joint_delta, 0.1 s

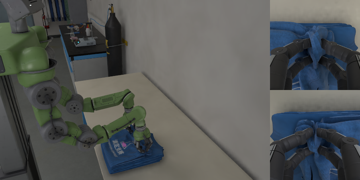R joints -15 2 33 64 141 112 -21, 541 -84 97, 14 -1 -99, -99 1 -14, 1, tips 19 -9 144, 18 8 144, -18 9 144, -18 -8 144. L joints -11 3 30 68 141 113 -27, 543 112 97, 14 0 -99, 99 -1 14, 5, tips 18 13 145, 18 -8 144, -18 -9 144, -18 11 145. Torso joints 832. Base. Camera 154 -983 982, 31 83 -46, 94 -35 0

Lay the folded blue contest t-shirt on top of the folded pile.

R499486511507492523490499t500524485i500465476m500465475r500534476 L499487511506489526490495t500474485i500534477m500536475r500462474 B500500500
